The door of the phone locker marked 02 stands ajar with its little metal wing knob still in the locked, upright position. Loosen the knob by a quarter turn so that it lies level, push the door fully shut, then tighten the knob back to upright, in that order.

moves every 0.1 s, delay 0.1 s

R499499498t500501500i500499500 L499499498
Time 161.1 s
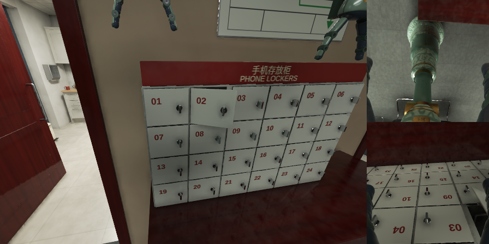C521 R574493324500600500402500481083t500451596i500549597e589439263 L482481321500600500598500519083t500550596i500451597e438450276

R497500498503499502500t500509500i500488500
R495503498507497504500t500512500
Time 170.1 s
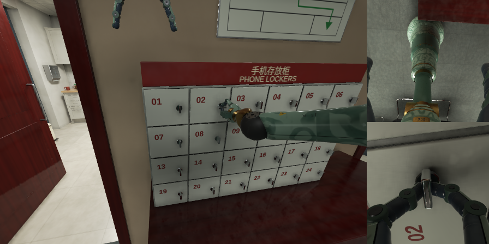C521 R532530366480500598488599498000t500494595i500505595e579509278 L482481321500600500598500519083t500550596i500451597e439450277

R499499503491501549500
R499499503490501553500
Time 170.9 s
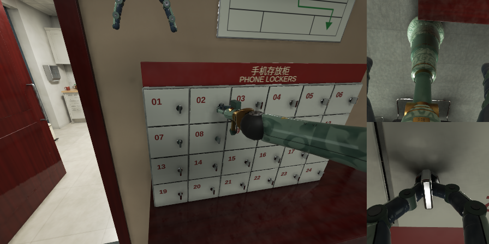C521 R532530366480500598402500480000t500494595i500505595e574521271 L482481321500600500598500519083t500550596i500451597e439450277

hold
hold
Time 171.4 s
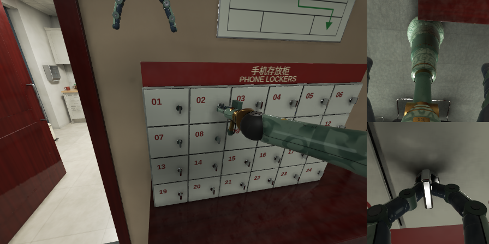C521 R532530366480500598402496480000t500494595i500505595e574521271 L482481321500600500598500519083t500550596i500451597e439450277

R500499498t500497500i500502500
R501498494501501499500t500495500i500505500
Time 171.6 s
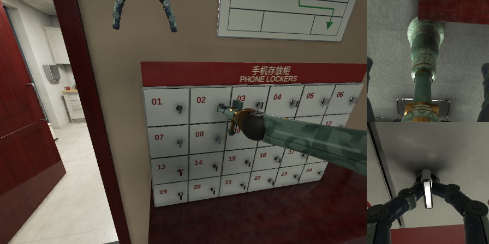C521 R532530365480500598402498480003t500493595i500506596e574521270 L482481321500600500598500519083t500550596i500451597e439450277

R502498488501501498500t500481500i500518500
R503498478t500484501i500518501
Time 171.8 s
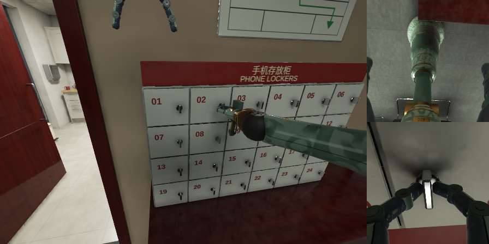C521 R533530364481500598402499481010t500489596i500510596e576521268 L482481321500600500598500519083t500550596i500451597e439450276

R504498470i500513500
R505498467i500505500e519495483
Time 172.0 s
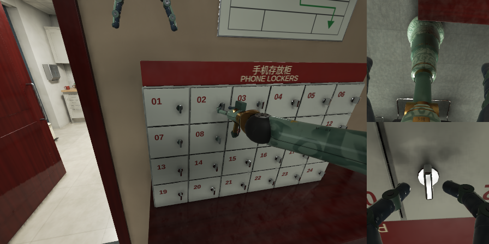C521 R534530358481500598402500481035t500476596i500522597e580521264 L482481321500600500598500519083t500550596i500451597e438450276

R505499466
R504499470
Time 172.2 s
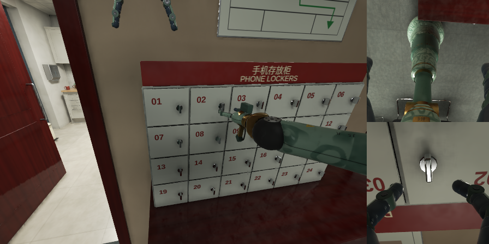C521 R535530353481500598402500481039t500475596i500525596e583520262 L482481321500600500598500519083t500550596i500451597e438450276

R503499477
R501499487
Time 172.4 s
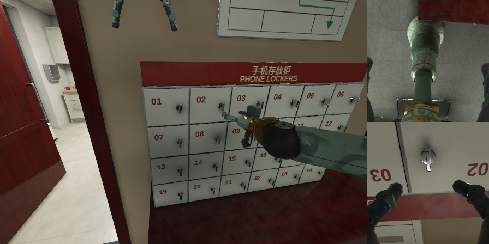C521 R536530345481500598402500481039t500474596i500525596e587518257 L482481321500600500598500519083t500550596i500451597e438450276

R500499495
R499499498
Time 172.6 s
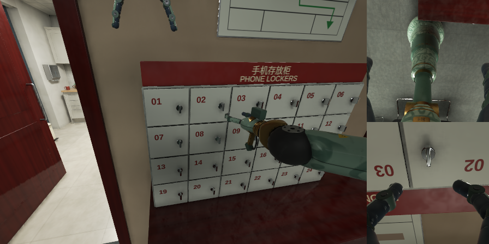C521 R537530344481500598402500481039t500474596i500525596e588518257 L482481321500600500598500519083t500550596i500451597e438450276

hold
hold
hold
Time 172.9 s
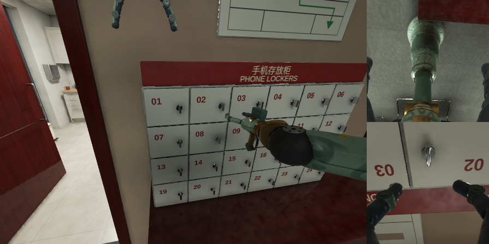C521 R537530344481500598402500481039t500474596i500525596e588518256 L482481321500600500598500519083t500550596i500451597e438450276

R499499497
R498498497
hold
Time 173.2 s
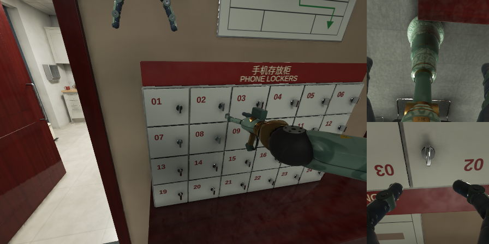C521 R537530343481500598402500481039t500474596i500525596e588518256 L482481321500600500598500519083t500550596i500451597e438450276

R499499498
hold
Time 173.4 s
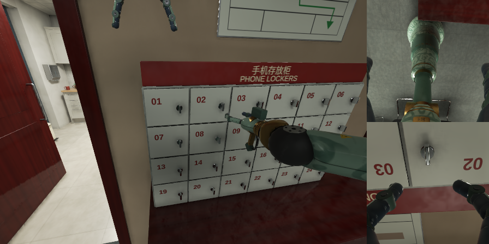C521 R536530343481500598402500481039t500474596i500525596e588518256 L482481321500600500598500519083t500550596i500451597e438450276

hold
hold
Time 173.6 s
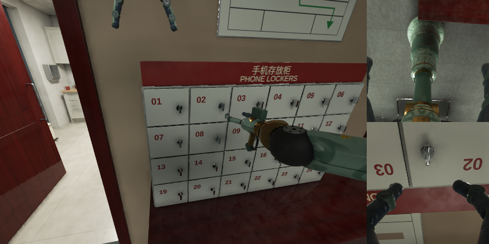C521 R536530343481500598402500481039t500474596i500525596e588518256 L482481321500600500598500519083t500550596i500451597e438450276

hold
hold
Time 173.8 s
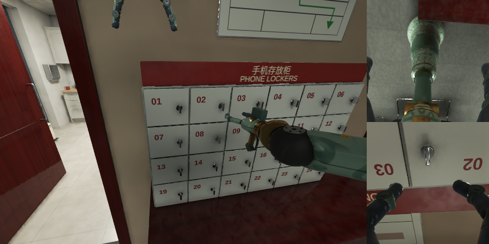C521 R536530343481500598402500481039t500474596i500525596e588518256 L482481321500600500598500519083t500550596i500451597e438450276

hold
hold
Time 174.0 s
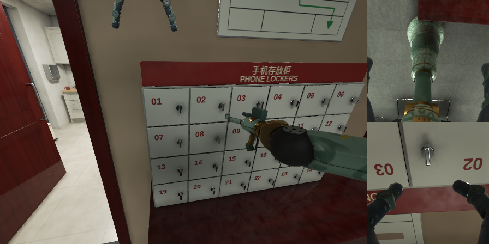C521 R536530343481500598402500481039t500474596i500525596e588518256 L482481321500600500598500519083t500550596i500451597e438450276

done
